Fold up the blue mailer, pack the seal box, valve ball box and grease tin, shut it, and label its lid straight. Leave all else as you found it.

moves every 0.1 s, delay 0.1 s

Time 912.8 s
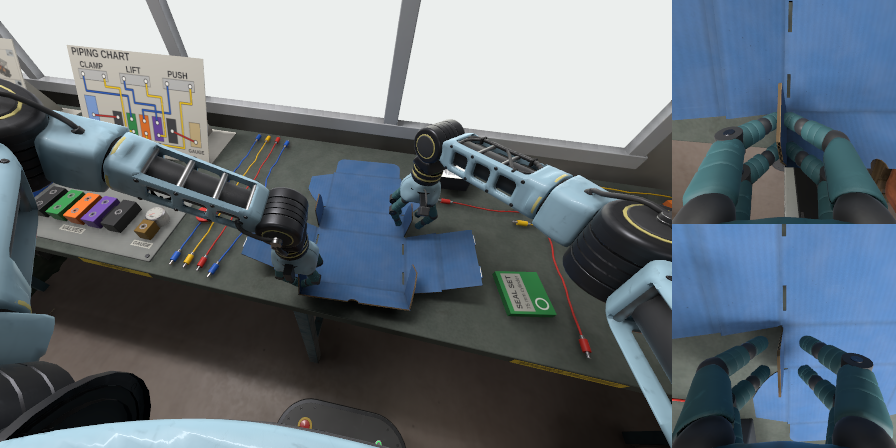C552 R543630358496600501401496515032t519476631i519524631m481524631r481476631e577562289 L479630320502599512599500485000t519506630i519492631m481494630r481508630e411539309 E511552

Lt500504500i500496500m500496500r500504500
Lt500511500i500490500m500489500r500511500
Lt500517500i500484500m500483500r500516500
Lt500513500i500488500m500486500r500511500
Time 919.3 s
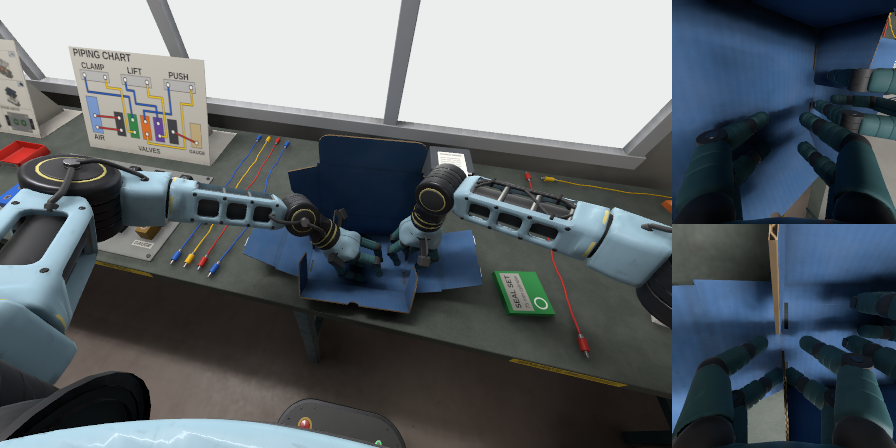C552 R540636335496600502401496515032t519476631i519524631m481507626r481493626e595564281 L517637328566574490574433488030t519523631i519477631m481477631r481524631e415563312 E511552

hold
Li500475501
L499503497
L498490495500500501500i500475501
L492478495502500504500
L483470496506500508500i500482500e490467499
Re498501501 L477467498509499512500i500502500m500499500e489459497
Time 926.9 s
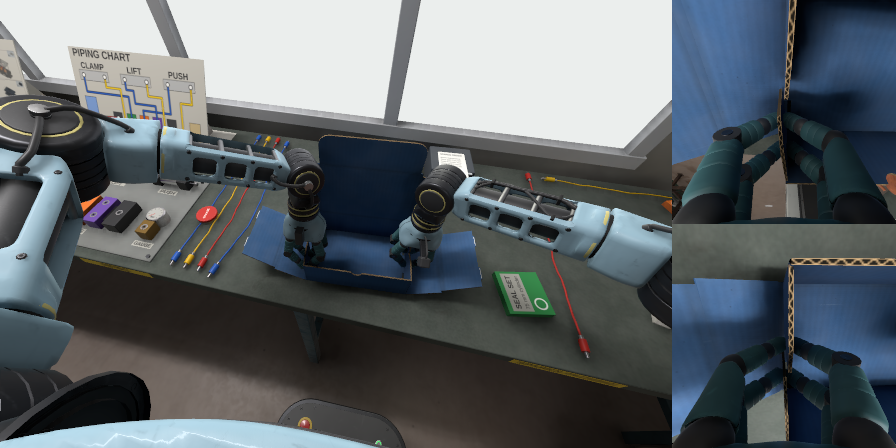C552 R540636334496600502401496515000t519497629i519511628m481507626r481493626e595564280 L481633332497598483599500484000t518504629i519492630m481495631r481508631e419547314 E511552

Rt500505496
Rt501505495i500481491 Lt500482490m500531477r500468477
hold
Rt500509494i500484492
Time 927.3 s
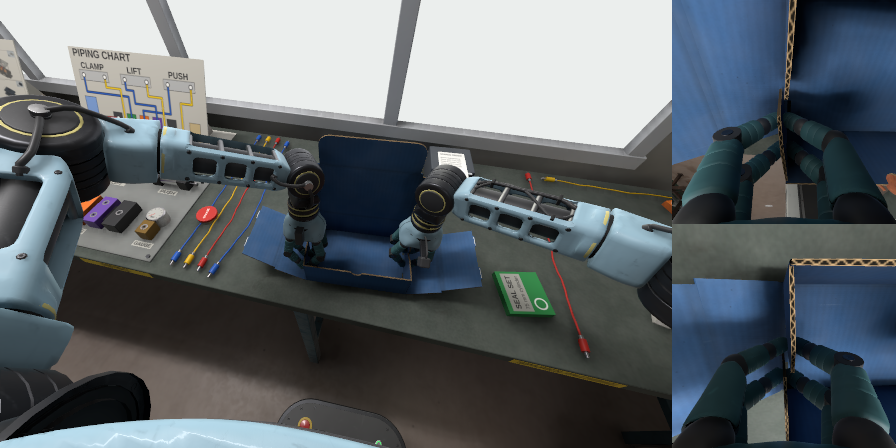C552 R540636334496600502401496515000t518497629i519511628m481507626r481493626e595564280 L481633332497598483599500484000t518504629i519492630m481495631r481508631e419547314 E511552

Rt500509494i500486493
R500503499500500500500 Lt500488494i500521489m500522487r500477487
R500505499504500499500 Lt500497499i500505498m500505498r500494498
R500506498508500499500 Lt500502500i500498500m500498500r500502500
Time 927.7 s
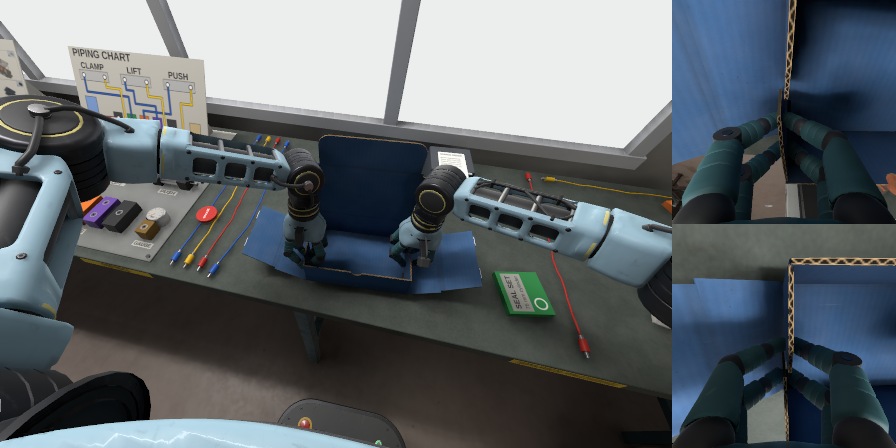C552 R540636334496600502401496515000t519496628i519510628m481507626r481493626e595564280 L481633332497598483599500484000t519504630i519492630m481495631r481508631e419547314 E511552

L500499499t500503500i500496500m500497500r500503500
L500494499t500507500i500494500m500491500r500506500
L500478499t500522500i500479500m500477499r500519499
L497464500501500499500t500521501i500481501m500478500r500519500
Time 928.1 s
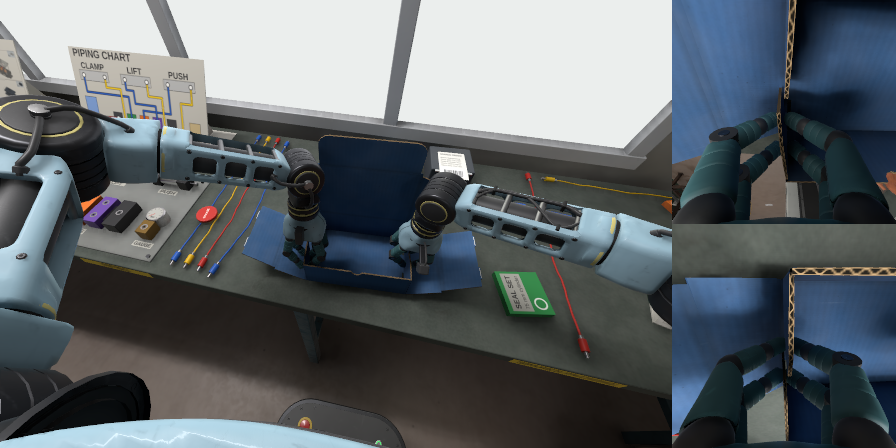C552 R540636334497599510401495515000t519496627i519510627m481507626r481493626e597564279 L481632332497598482599500484005t519508630i519488630m481491631r481512631e419547314 E511552

L491462503502500495500i500487501m500485500r500514500
L482470505502500491500r500506500
L471481509503500486500i500499500
L462490511504500483500
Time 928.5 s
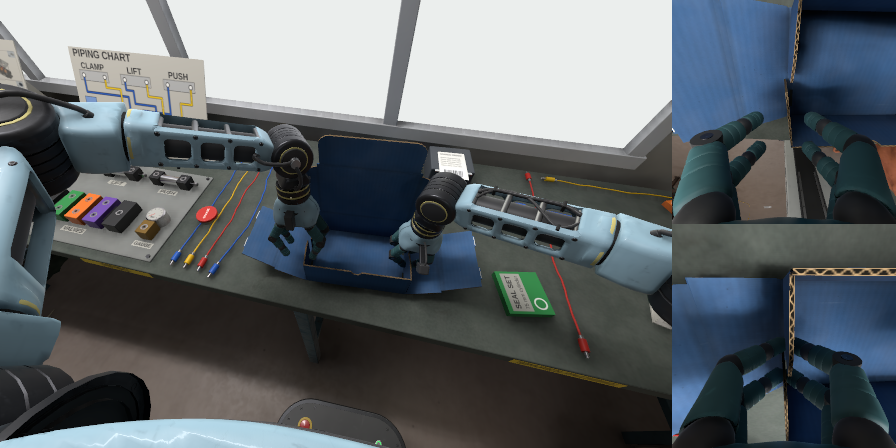C552 R539636334497599510401495515000t519496627i519510627m481507626r481493626e597564279 L478620333502599484599495484042t519529631i519471631m481471631r481529631e411542310 E511552

L458495513505499481500e449508463
L458496513506499481500e453512460
L459495513506499480500e459515459
L458497512505499481500e466515460
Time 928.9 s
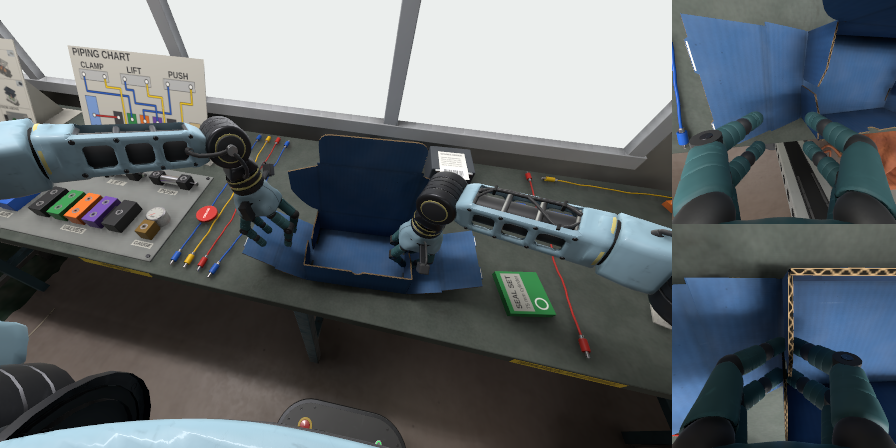C552 R540636334497599509401495515000t519496627i519510627m481507626r481493626e597564279 L465617338525596490595473484043t519529631i519471631m481471631r481530631e392545297 E511552

L457500512505499481500
L456505512504500483500
L453514511502500485500
L456520508500500488500
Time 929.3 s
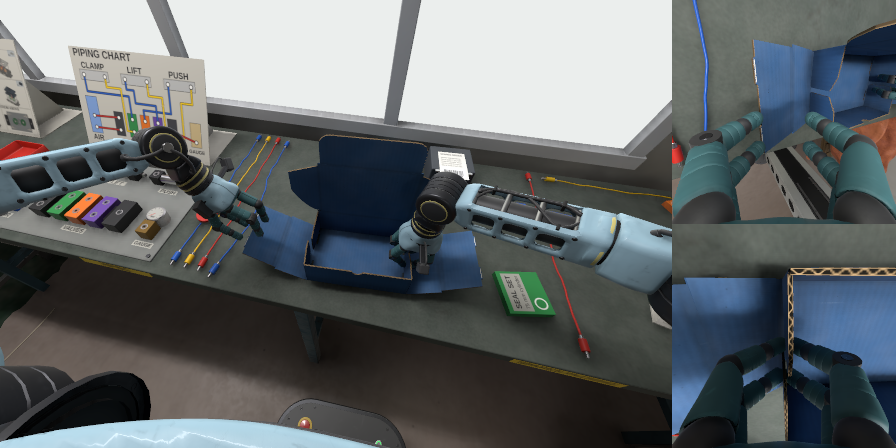C552 R540636334497600509401495515000t519496627i519510627m481507626r481493626e597564279 L449617343548588496586452482043t519529631i519470631m481471631r481530631e381550283 E511552

L471515505
hold
hold
hold
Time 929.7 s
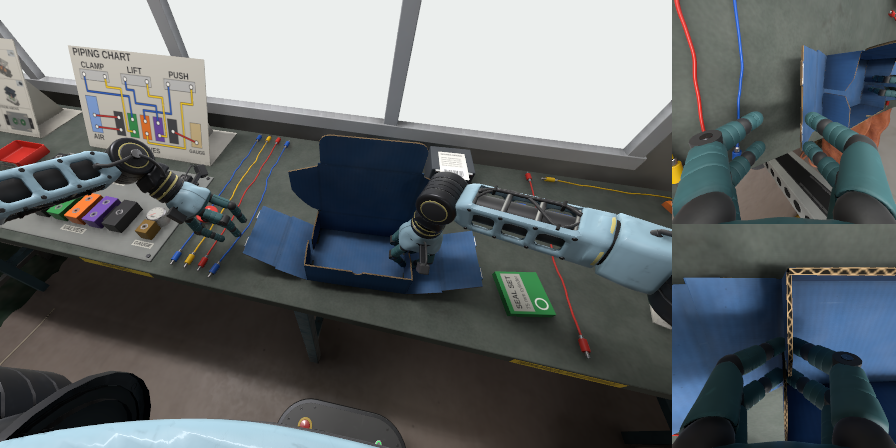C552 R540636334497600509401496515000t519496627i519510627m481507626r481493626e597564279 L438622345558582496580443482043t519529631i519470631m481471631r481530631e380553280 E511552

hold
L501500499
hold
L502500499
hold
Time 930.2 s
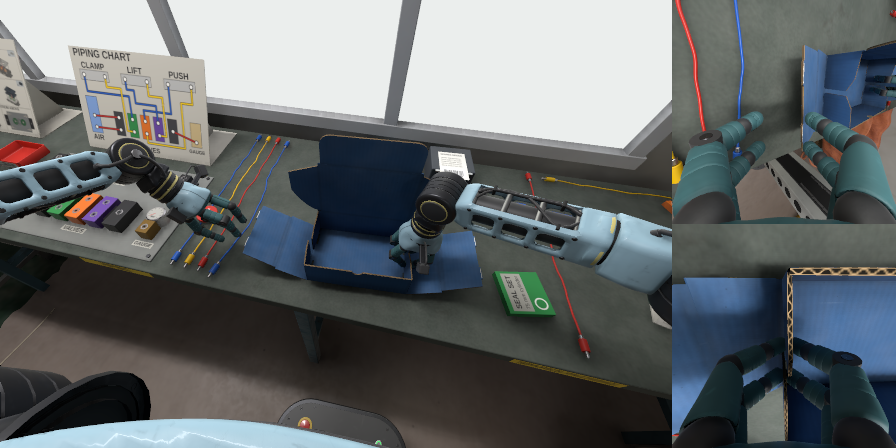C552 R540636334497600509401495515000t519496627i519510627m481507626r481493626e597564279 L438622345557582496580443482043t519529631i519470631m481471631r481530631e379553280 E511552

hold
hold
L500510499
L499520499500500502500
L498526499500500503500
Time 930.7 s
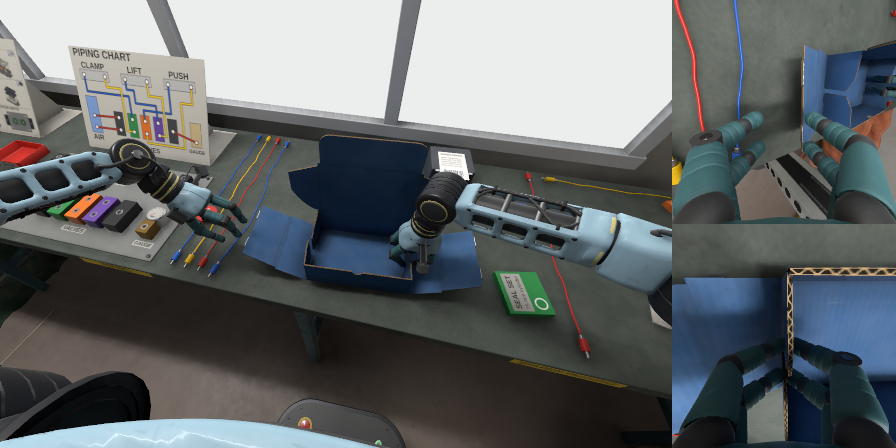C552 R540636334497600509401495515000t519496627i519510627m481507626r481493626e597564279 L438623345557582496580443482043t519529631i519470631m481471631r481530631e379553280 E511552

L499526499501500503500
L507518498
L516507497
L522495496500500499500
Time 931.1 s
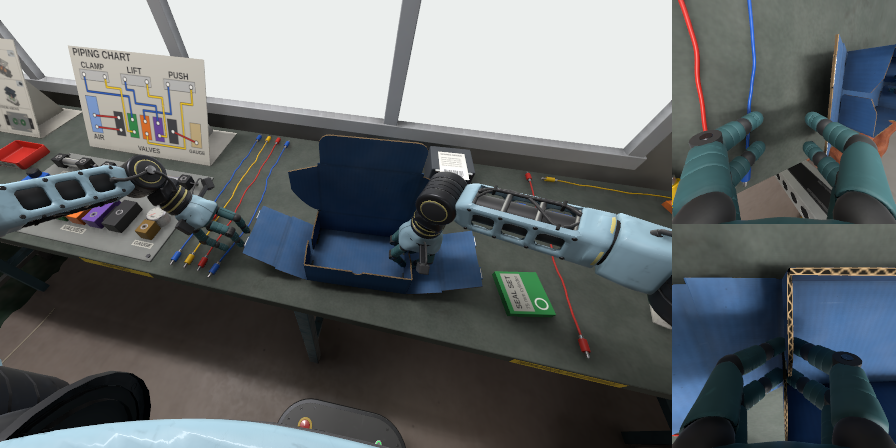C552 R540636334497600509401495515000t519496627i519510627m481507626r481493626e597564279 L438632345555584496582446482043t519529631i519470631m481471631r481530631e381554282 E511552

L524486496500500496500
L532483494499500495500
L541482493499500495500e504494509
L546481493499500496500r500504500
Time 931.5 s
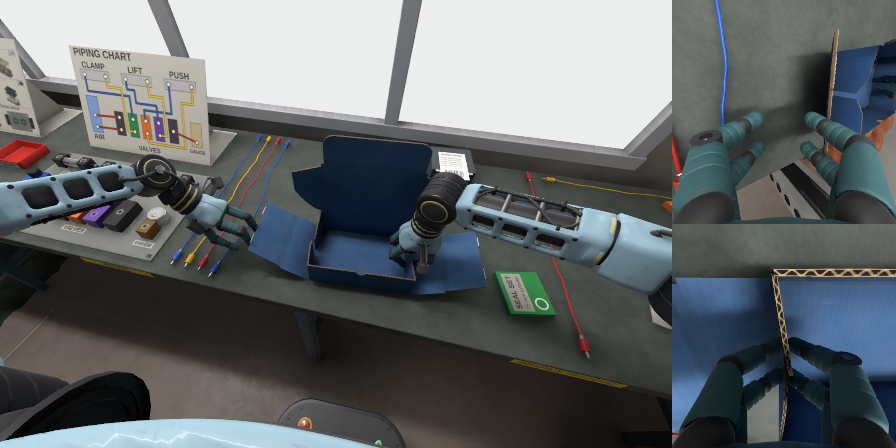C552 R540636334497600509401496515000t519496627i519510627m481507626r481493626e598564279 L445629344557582496580443482042t519529631i519470631m481471631r481527631e382554284 E511552

L546481492500500497500
L548484491500500496500
L551488491500500495500r500501500
L550496491
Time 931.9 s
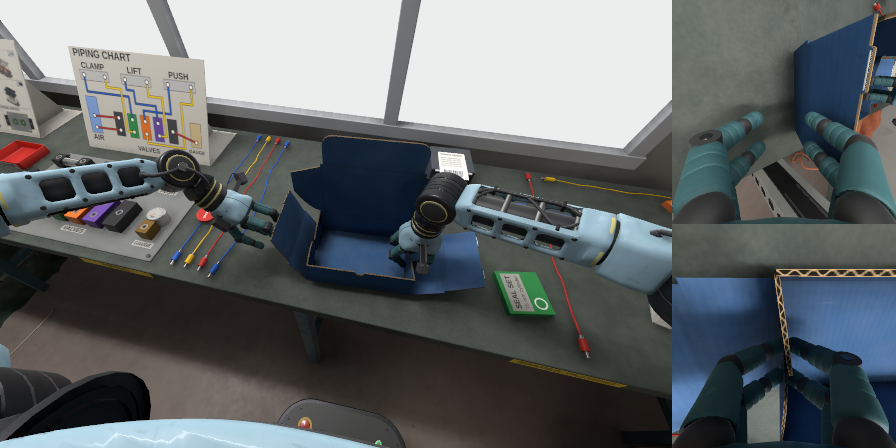C552 R540636334497600509401496515000t519496627i519510627m481507626r481493626e597564279 L463622341561579495577439482042t519529631i519470631m481471631r481531631e384552288 E511552

L547503492r500499500
L540508493t500501500
L532510494500500501500e518499520
L523511495501500506500t500505501r500504501e519493519
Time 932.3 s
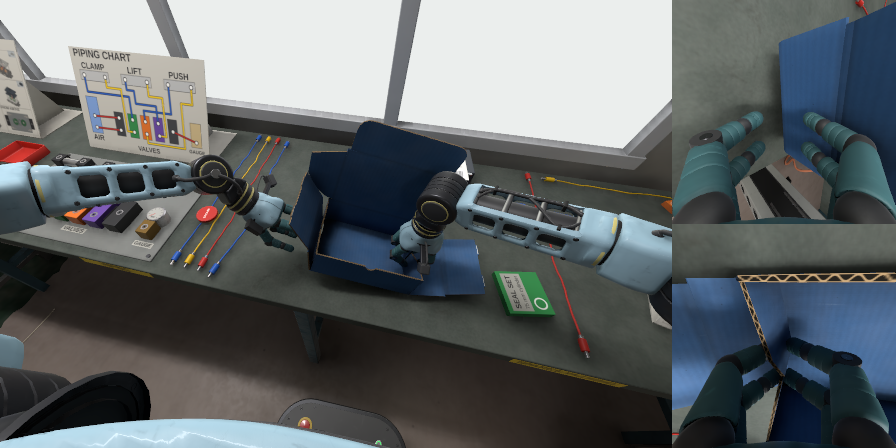C552 R540636334497599510401496515000t519495628i519509627m481505624r481492626e597564279 L478622339564577495575436483041t519527630i519470631m481471631r481528630e389552295 E511552

L516510496502500513500t500507502r500506502
L513509496503499518500t500510503r500509503
R498506499500500500500 L512509496503499519500t500512503r500511503
L511510497503499519500t500514503r500512503
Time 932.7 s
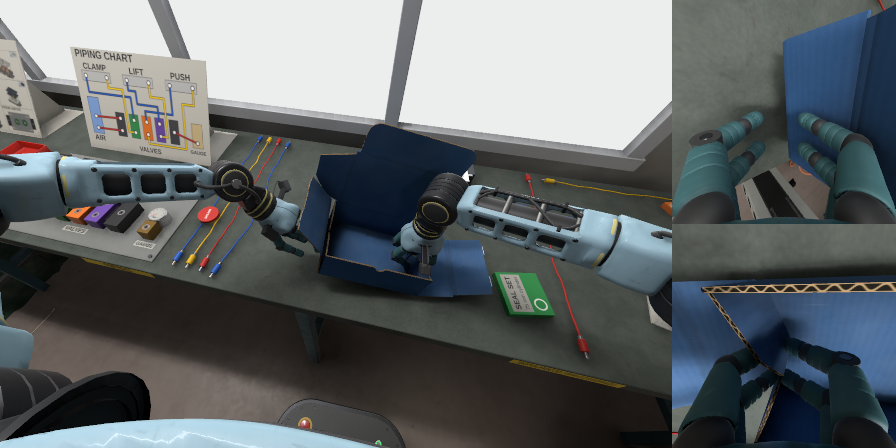C552 R541637334498600509401496515000t519493628i519507626m481502623r481489627e598564279 L484625337558581496580442483035t519522629i519470631m481471631r481523629e396550300 E511552

L510510498503500519500t499515502r500513502
L510510499503500518500t499516502r500514502
R496505500 L510510499503500518500t500518501r500515502e532492519
L510511499503500519500t500518501r500515502e532494518
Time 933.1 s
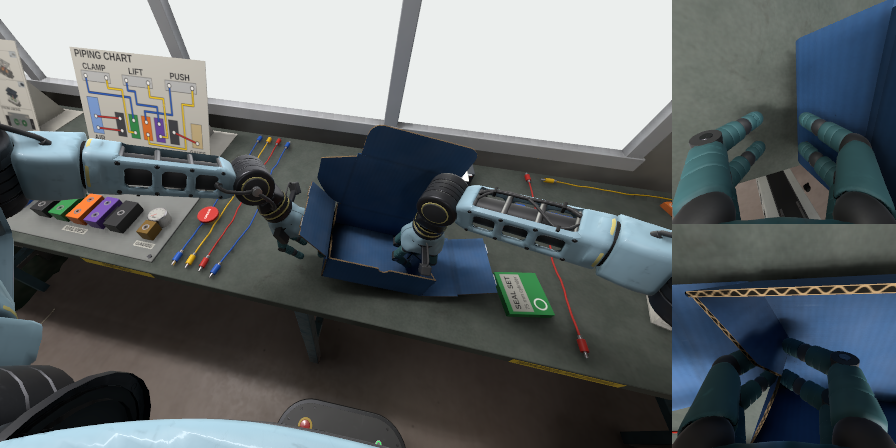C552 R542637334499600509401497515000t519491629i519505625m481501623r481487628e598564279 L485629337539592500591462482037t518523631i519470631m481471631r481525630e403545306 E511552

L510513499503499520500t500518501r500514501
L511513499503499521500r500512501
L511514498503500521500r500509501
L508509499502500517500t500497500i500508499m500507499r500493499
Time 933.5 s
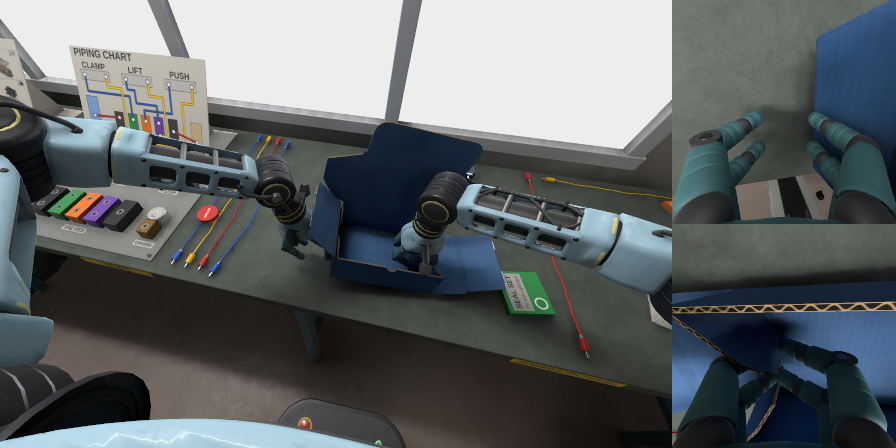C552 R542636334499600509401498515000t518488630i519503623m481500622r481490627e598564279 L486631337525597504596476483046t518533631i519470631m481471631r481534632e411543310 E511552

Lt500483496i500520494m500520494r500474494
L505502497t500475492i500531488m500531488r500461487
Li500524490m500524490r500469488
Lt500513503i500485504m500485504r500510503
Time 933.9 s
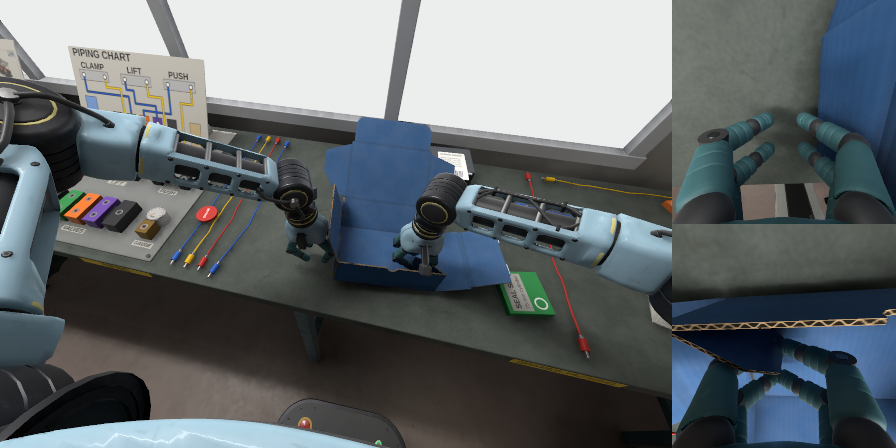C552 R541637333499600509401498514000t517486630i519503624m481500622r481491627e597564279 L486633337511599505598490485012t518516628i519487627m481487627r481517628e417542313 E511552

Lt500526506i500475508m500475508r500522507
L503501498t501529506
Lt501524502
Lt500519500
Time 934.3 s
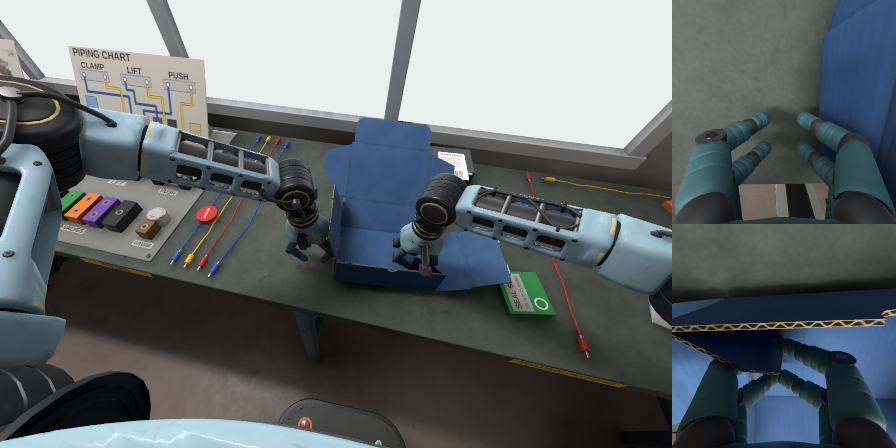C552 R541637333499600509401498514000t517486631i519502624m481500622r481491628e597564279 L486633337510599505598490485033t518525631i519475630m481475631r481525630e417541313 E511552

Lt500506499i500502500m500502500r500498500
L499501498t500494498i500506499m500506499r500494499
L490500499t500483495i500518495m500518495r500482495
L481496500501503503500t500477492i500528489m500529489r500472489e485504494
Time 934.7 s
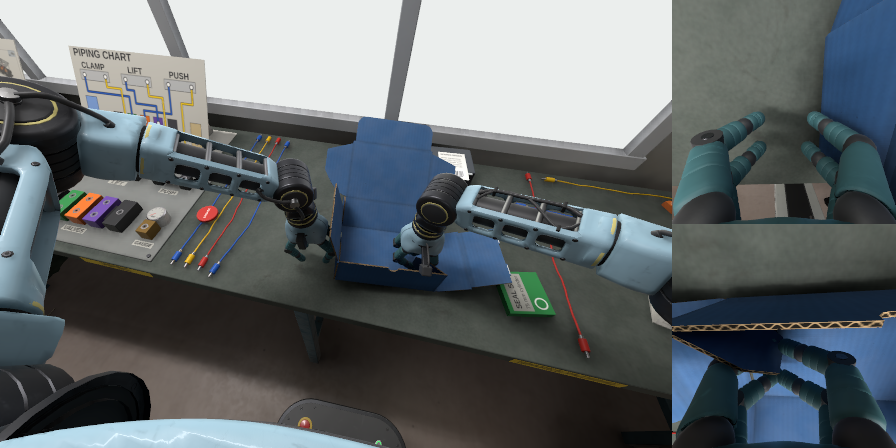C552 R541637333499600509401498514000t517486631i519502624m481500622r481491628e598564279 L486633337511599505598490486043t519532632i519472631m481472631r481528631e417542312 E511552

L475489501501501501500t500500501i500498501m500499501r500502501e475504489
R502501498 L473480500500499498500t500509504
R511500497 L474470500500497496500t500514505
R518500497t501511494 L478461500499497493500t500506501m500492502r500509503
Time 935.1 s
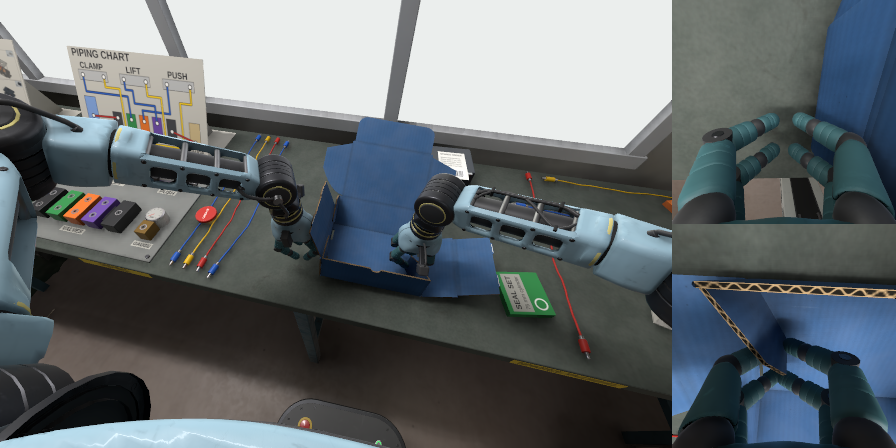C552 R540637333498600509401497515000t518492629i519506625m481500622r481491628e597564278 L478630336511599505598489485020t519520630i519484629m481484629r481516629e407542308 E511552

R521501497t500509495i500489495 L481455500498497491500t500501500r500506502
R521501497t500508495 L484451501498498489500t500499499r500504501
R521501497t500507495 L486449501498500487500
R516500498i500491496 L491460500499501490500t500499500
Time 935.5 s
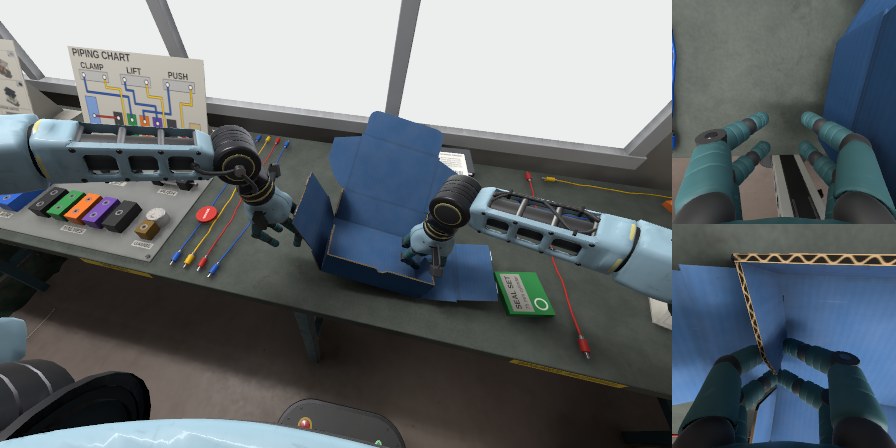C552 R546637333498600509401496515000t519492629i519506625m481500622r481491628e601564275 L472617337520598505597480488033t519525632i519476631m481477631r481525632e394540298 E511552

R509500499 L495478500r500499499
L498493500499500499500r500498499
hold
hold
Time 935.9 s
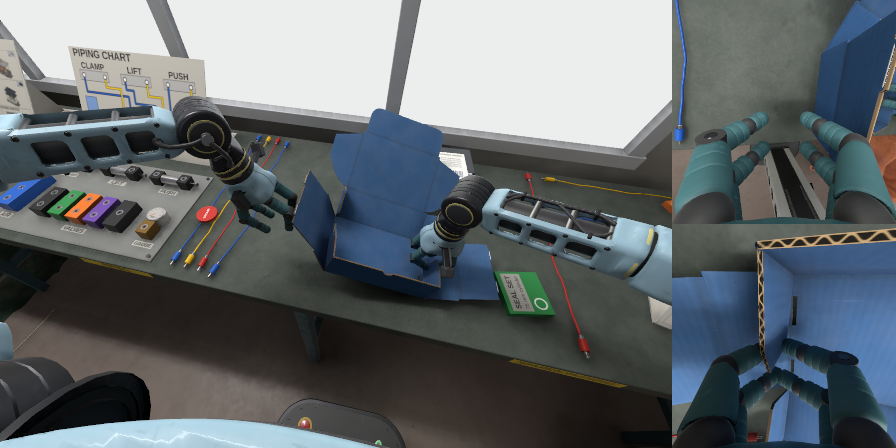C552 R551637333498600509401496515000t519491628i519504624m481500622r481491628e603563273 L469605337531595504595470488032t519524631i519476631m481476631r481525631e389541293 E511552

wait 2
L500499499
hold
L499499499
hold
L500499499
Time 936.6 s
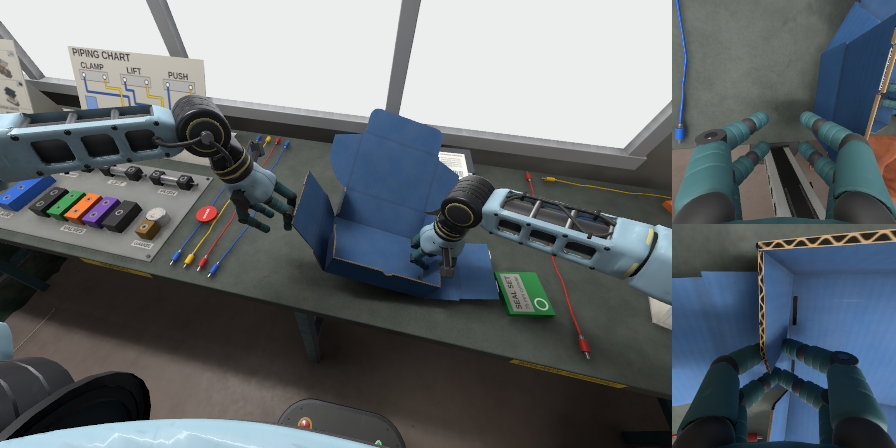C552 R551637332498600509401496515000t519491628i519504624m481500622r481491628e603563273 L469605337531595503595470488032t519524631i519476631m481476631r481524631e389541293 E511552

hold
hold
Rt500506497i500495498m500495497r500510494 L491501501
Rt500501499i500499499m500500499r500502499 L481503503
Rt500499500i500502500m500503500r500497500 L474504504
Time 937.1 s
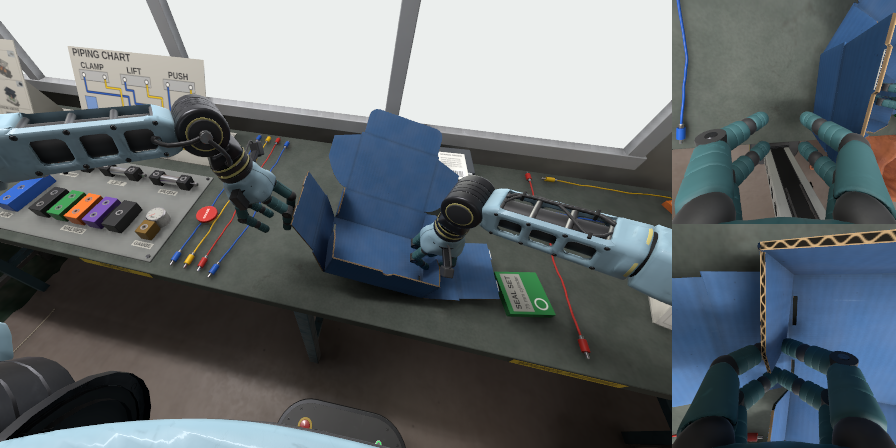C552 R551637332498600509401496515000t519491628i519504624m481500622r481491628e603563273 L468605338531595503595470488032t519524631i519476631m481476631r481524631e388541292 E511552

Rt500497500i500504500m500505500r500495500 L473504504
Rt500493501i500508502m500509503r500492501 L475504504
R501497499t499488502i500514505m500515506r500490502 L477503504500500500500
R501485499i500513505m500516507r500491502 L482502502
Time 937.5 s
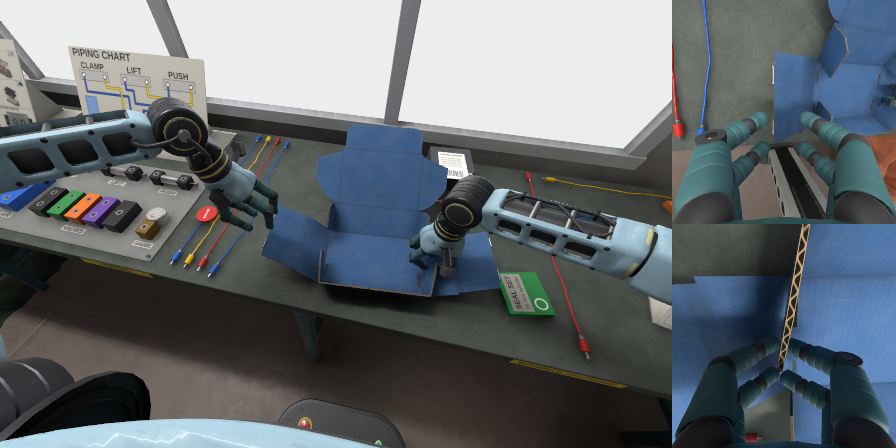C552 R551637332498600509401496515005t519487629i519508625m481505622r481486628e603563273 L458606340531595503594469488032t519524631i519476631m481476631r481524631e384544287 E511552

R501472499i500510504m500514506r500493502 L487501501
R501463500499501501500t500497501i500506503m500509504
R503457503497502501500i500504502m500506503 L500499499
R505451506494503501500e497479506 L516496498499502499500e508492511
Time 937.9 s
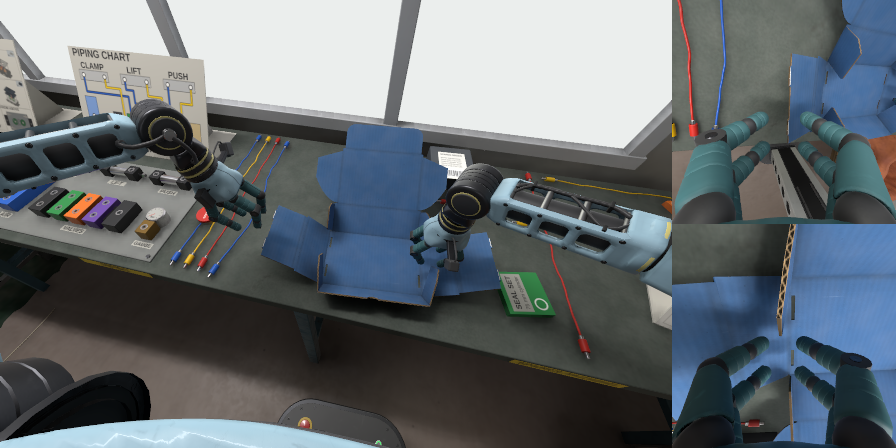C552 R551629333498600509401496516028t518477631i519521630m481521629r481477630e605560273 L453607341531595503594469488032t519524631i519476631m481476631r481524631e382545284 E511552

R507447509492504501500 L532492497497504497500e515488520
R506461507i500501500 L543490496496505496500e520486525
L547489494496505495500
R501495500499500500500 L548490493496505494500
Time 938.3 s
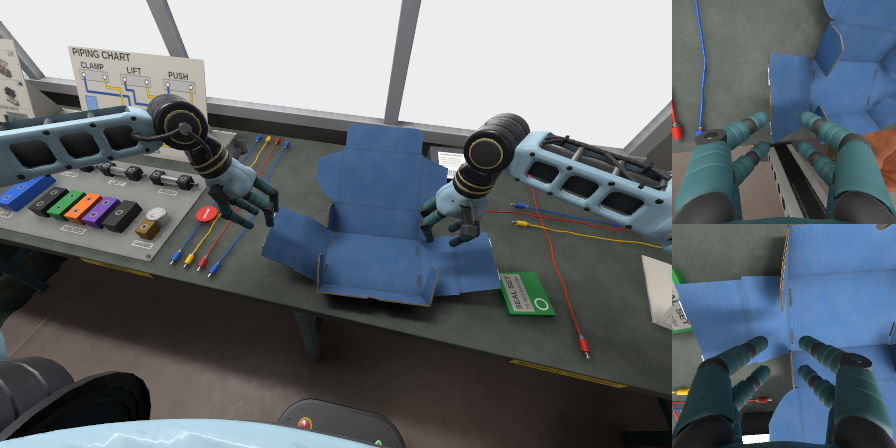C552 R553612335496600502402496520031t519476631i519523631m481524631r481476631e604553274 L462605340534594499593466486032t519524631i519476631m481476631r481524631e387542290 E511552

L548493492496505494500
L549500491497504493500
L551506489497502492500
L552511487498501491500e525503521
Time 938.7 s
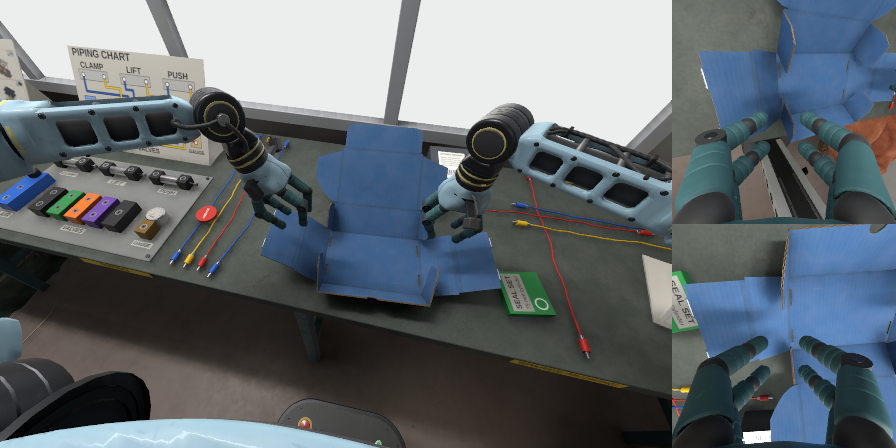C552 R553610335496600501402496520032t519476631i519524631m481524631r481476631e603552275 L477602338539592493590461482032t519524631i519476631m481476631r481524631e395539299 E511552

L549514485498500491500e525503519
L534511488
hold
hold
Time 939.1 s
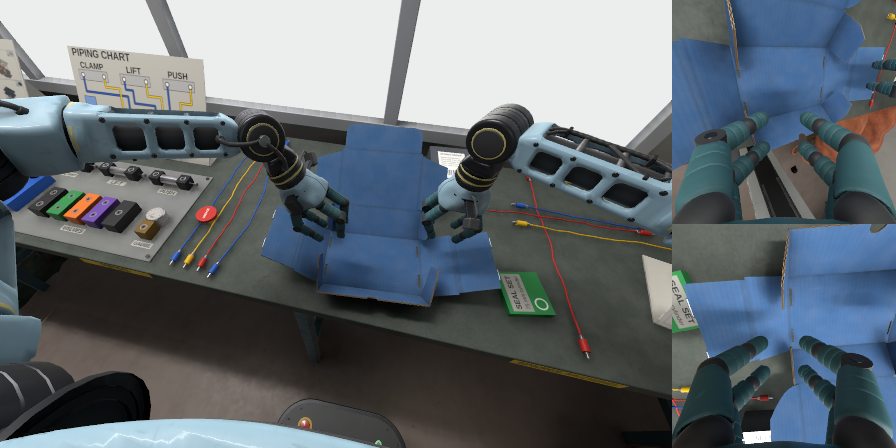C552 R553611335496600501402496520032t519476631i519524631m481524631r481476631e603553275 L496607333547587489586451482032t519524631i519476631m481476631r481524631e404540305 E511552

hold
hold
R497506517500497500500t500497500i500503500m500503500r500497500 L514510496500499498500
R494514532500495500500 L528520492500498496500
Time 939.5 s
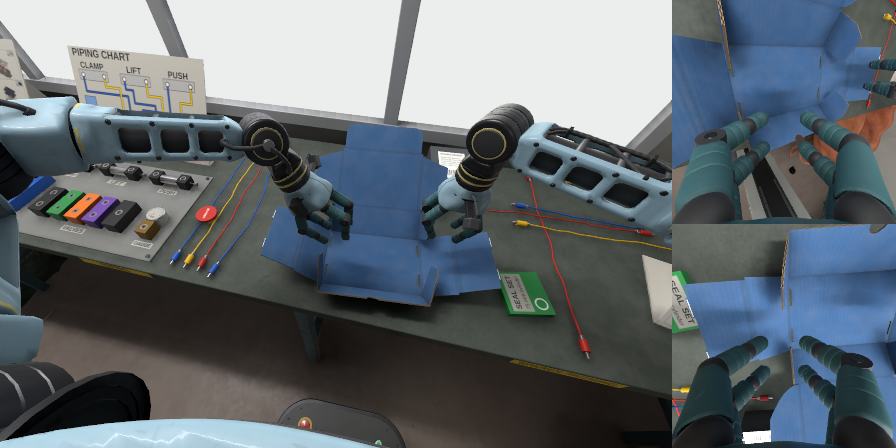C552 R553611335496600501402496520032t519476631i519524631m481524631r481476631e603553275 L497607333548587490585450483032t519524631i519476631m481476631r481524631e404540306 E511552

R493523532500495500500 L536527490499497494500
R495530521 L537529490499497494500
R497534509 L536529489499496494500
R499533502 L536530487500497493500
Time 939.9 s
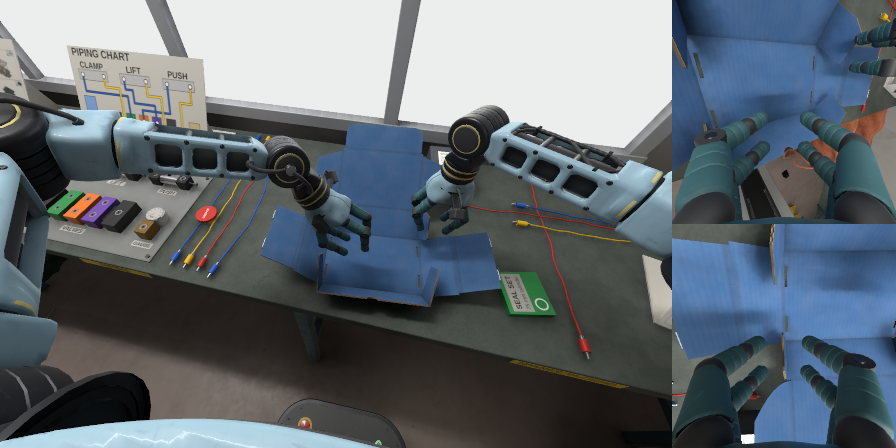C552 R551616345496600500401496515037t519473631i519526631m481527631r481474631e595556281 L507614330553584490583446485032t519524631i519476631m481476631r481524631e411544310 E511552

R500524499 L532533487500498492500
L528536488500499491500
L522536490499499492500
L517533491499499493500
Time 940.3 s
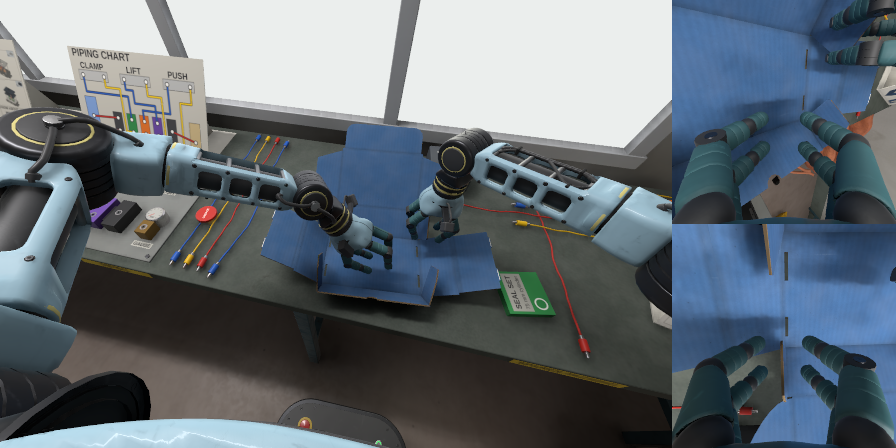C552 R551627346496600500401496515038t519473631i519527631m481527631r481473631e593561282 L520626326560580490579440488032t519524631i519476631m481476631r481524631e420551314 E511552

L510526494500499495500
L504520496
L500512498
hold
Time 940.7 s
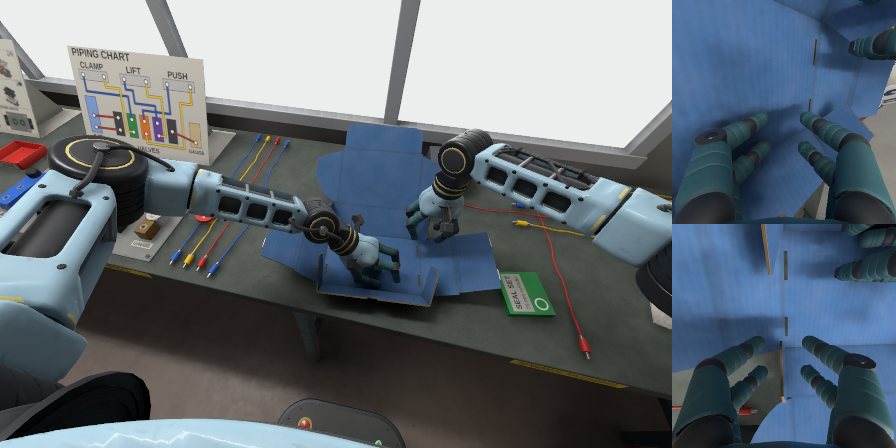C552 R551627346496600501401496515038t519473631i519527631m481527631r481473631e593561281 L526637324566575490574434490031t519524631i519477631m481477631r481524631e424560314 E511552

R500500499 Li500495502m500495502
Li500493502m500493502
Li500491503m500491503
Rm500491500r500508500 Li500490503m500490503
Rm500486498r500513498 Li500489503m500489503
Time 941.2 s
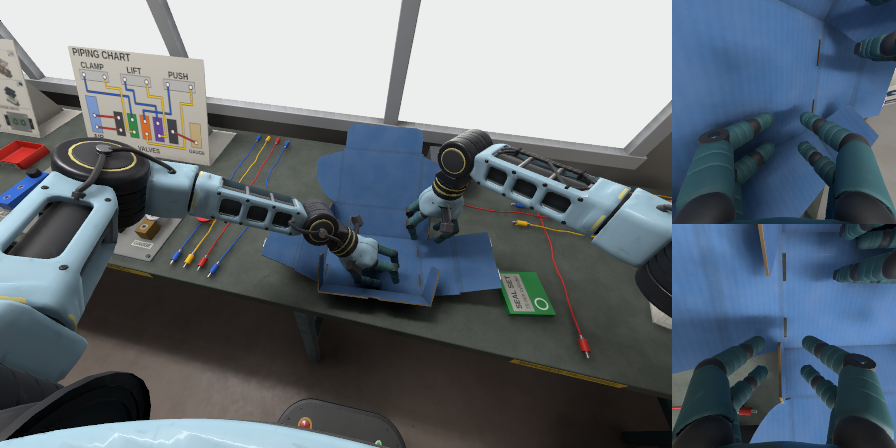C552 R551627346496600501401496515038t519473631i519527631m481527631r481474631e593561282 L526638324566575491574433489026t519524631i519482629m481482629r481524631e424560315 E511552

Rm500483495r500517495 Li500488503m500488503
Rm500483494r500517494 Li500487503m500487503
Rm500484493r500516493 Li500486503m500486503
Rm500485492r500515492 Li500485503m500485503
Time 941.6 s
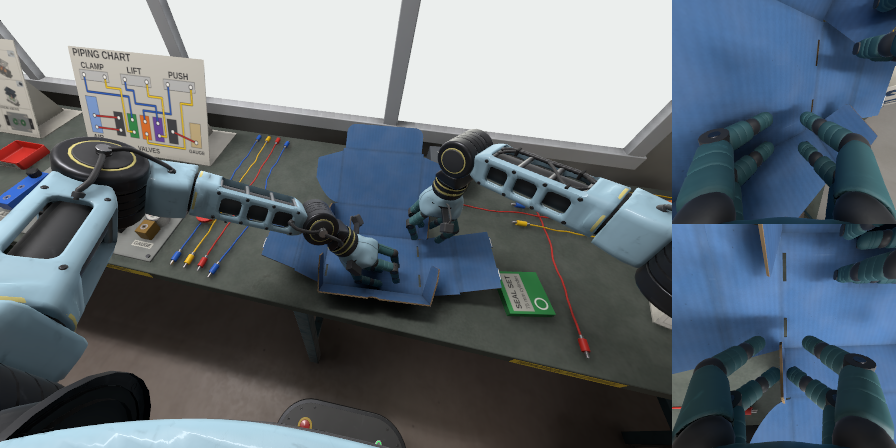C552 R551627346496600501401496515038t519473631i519527631m481508627r481491626e593561282 L526638324566575491574433489027t519524631i519481630m481481630r481524631e424560315 E511552

Rm500485491r500515491 Li500484503m500484503
Li500484503m500484503
Li500483503m500483503
Li500483503m500482503
Li500482503m500482503
Li500481503m500481503
Lm500481503
Li500480502m500480502
hold
Li500480502m500479502
R500499501 Li500479502
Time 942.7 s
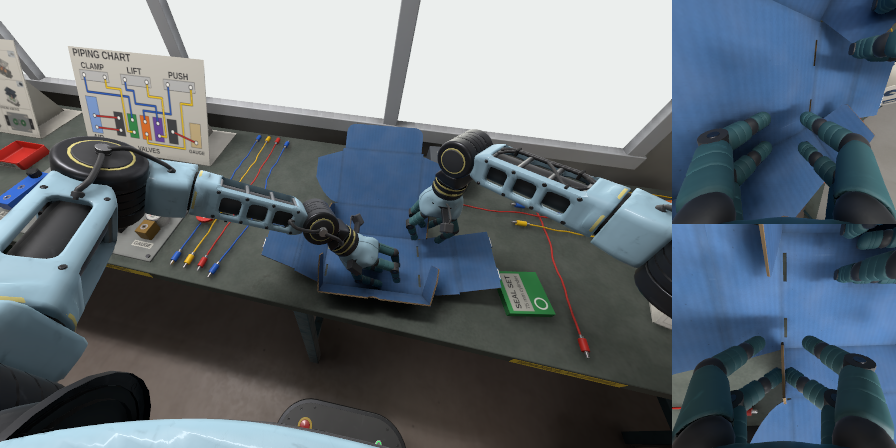C552 R551627347496600501401496515038t519473631i519527631m481507626r481493626e593561282 L526637324566574491574433489029t519524631i519478631m481479631r481524631e424560315 E511552

R499499501 Lm500479502
Li500479502
Lm500478502
Li500478502
hold
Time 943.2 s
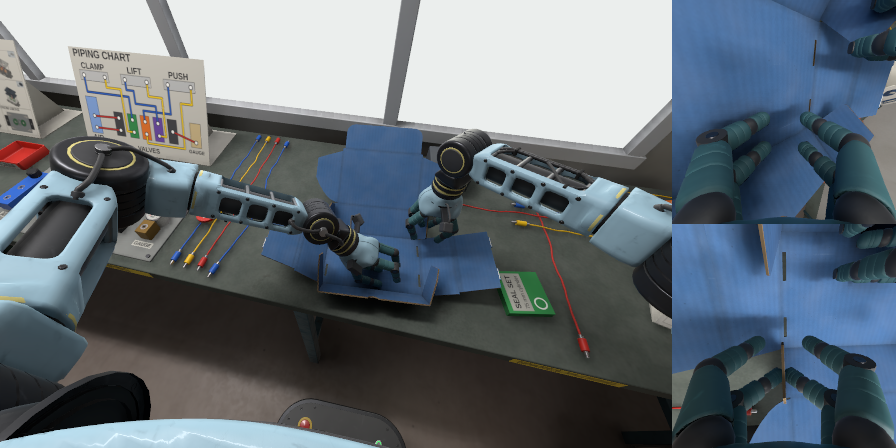C552 R551627347496600501401496515038t519473631i519527631m481507626r481493626e593561282 L526637324566574491574433489030t519524631i519478631m481478631r481524631e424560315 E511552

Lm500478502
R500499496500499500500 Li500478502m500477502
R499500490e506497497
R499502485e510497494 Li500477502e503503500
R499504483
R498506483 Lm500476502
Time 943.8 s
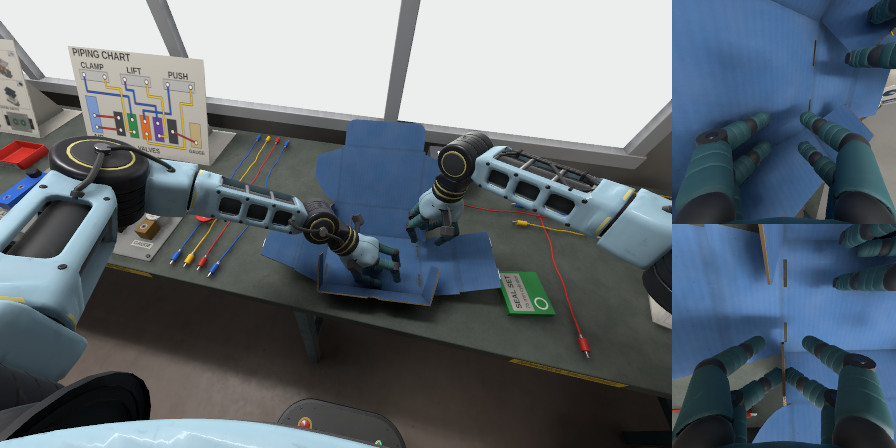C552 R550627344496600501401496514038t519473631i519527631m481507626r481493626e595560281 L526637324566574491573433489031t519524631i519477631m481477631r481524631e424559315 E511552

R498508483 Li500476502
R497510484 Lm500476502
R498511485
R497513486 Lm500475502
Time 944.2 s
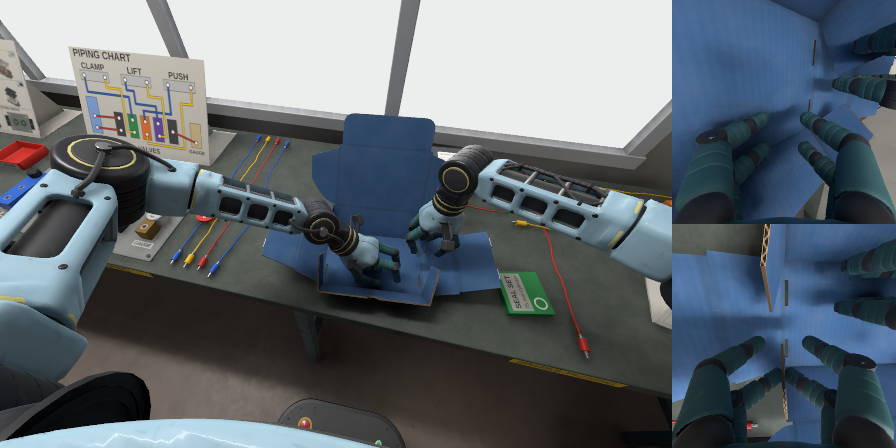C552 R550630338496600501401496514038t519473631i519527631m481507626r481493625e598561279 L526637324566574491573433489031t519524631i519477631m481477631r481524631e424559315 E511552

R497514488
R498513491
R498508495 Li500476502
R499504498 Li500476501m500475502
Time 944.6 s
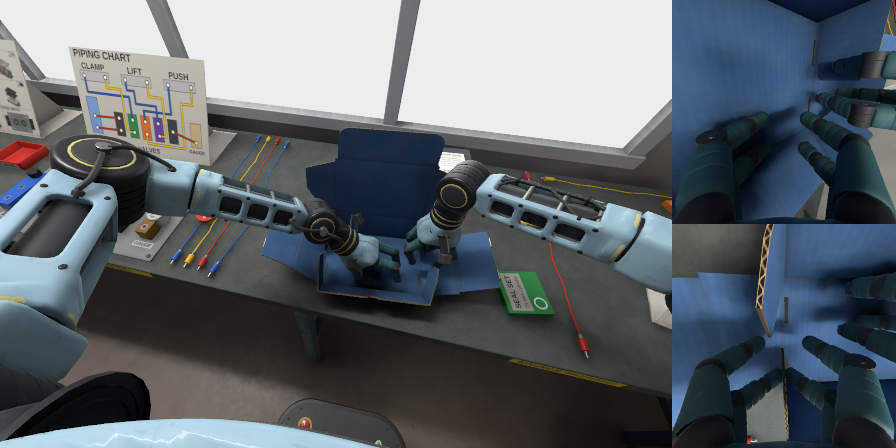C552 R549635334496600501401496514038t519473631i519527631m481507626r481493625e600563277 L526637325566574491573433489031t519524631i519477631m481477631r481524631e424559316 E511552

hold
hold
Li500476501
L498503499
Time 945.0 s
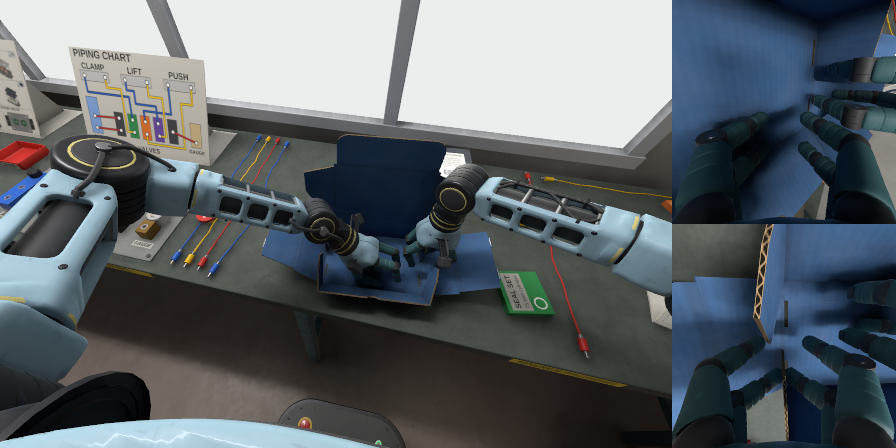C552 R549635333496600501401496514038t519473631i519527631m481507626r481493625e600563277 L526637324566574491573433489032t519524631i519476631m481476631r481524631e424559315 E511552

L497491498500499501500
L492479497502498504500i500477501m500475501
L484471498506498508500m500480500
L477467500509498512500i500500501m500497499
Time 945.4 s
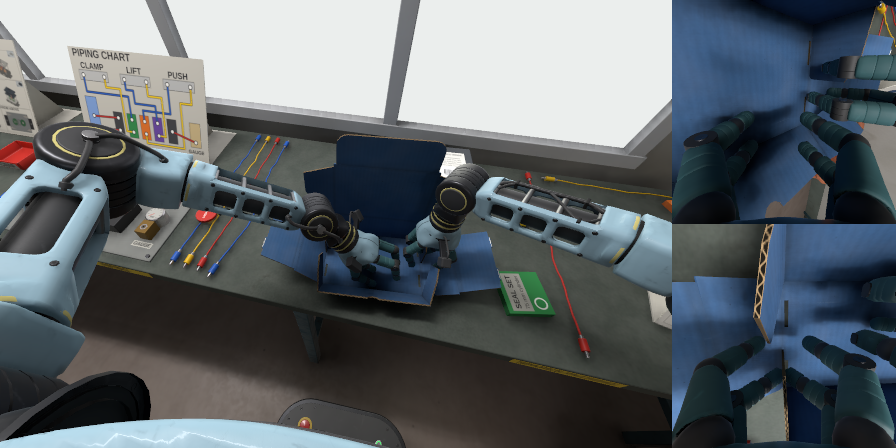C552 R548635333496600501401496514038t519473631i519527631m481507626r481493625e600563276 L524632323564576493576435489050t519524631i519458633m481457633r481524631e423555315 E511552

L473468500511498515500i500516499m500516499e498448494
L471472499511498517500i500520499m500521499
L472477497511498517500i500516498m500517498e498464491
L474482495511497518500m500510499e499476493
